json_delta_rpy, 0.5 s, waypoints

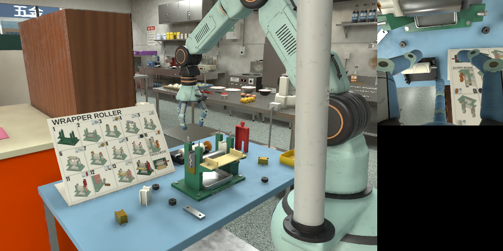R 510 9 216, 0 -1 -100, 56 83 -1, 66, tips 0 -41 146, 35 21 146, -35 20 147. Base. Camera -285 672 501, 74 -61 -27, -64 -77 0

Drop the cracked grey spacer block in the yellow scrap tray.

{"arm": {"position": {"x": -82.2, "y": 66.7, "z": 33.7}, "rotation": {"roll": 0.3, "pitch": 0.4, "yaw": 25.7}, "thumb": {"thumb_x": 0.0, "thumb_y": 0.0, "thumb_z": -0.1}, "index": {"index_x": 0.3, "index_y": 0.2, "index_z": 0.1}, "middle": {"middle_x": -0.1, "middle_y": 0.5, "middle_z": -0.2}}, "base": {"forward": -0.1, "left": 0.1, "turn_left": 0.0}}
